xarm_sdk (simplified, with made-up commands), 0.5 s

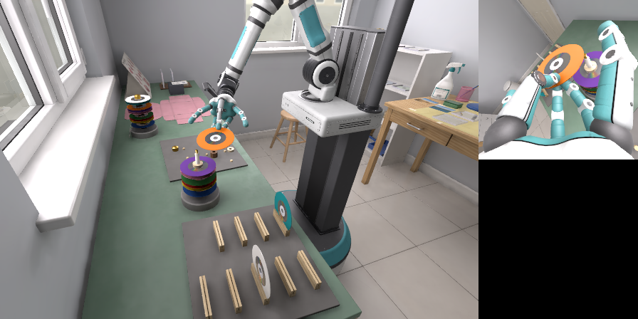R 534 146 254, 39 85 -36, -15 -33 -93, 0, tips 0 -8 146, 89 -29 145, 6 5 146, -5 3 150, -89 -29 145. Base. Camera 719 864 606, -29 -79 -54, -94 33 2
arm.set_servo_cartesian([533.7, 145.9, 254.1, -110.9, -0.2, -24.6])
arm.set_gripper_position(0)
arm.move_thumb(0.0, -7.7, 145.9)
arm.move_index(89.3, -29.1, 144.8)
arm.move_middle(6.1, 5.1, 146.4)
arm.move_ring(-5.1, 3.5, 149.9)
arm.move_little(-88.9, -28.7, 145.0)
base.move(0.0, 0.0, 0.0)

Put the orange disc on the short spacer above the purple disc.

arm.set_servo_cartesian([597.5, 134.0, 226.0, -113.5, -1.6, -21.1])
arm.move_thumb(0.0, 1.8, 140.1)
arm.move_index(89.0, -29.0, 145.0)
arm.move_middle(-2.7, -3.8, 138.6)
arm.move_ring(5.9, -12.5, 137.9)
arm.move_little(-89.0, -28.6, 144.9)
base.move(-0.1, 0.2, 0.0)
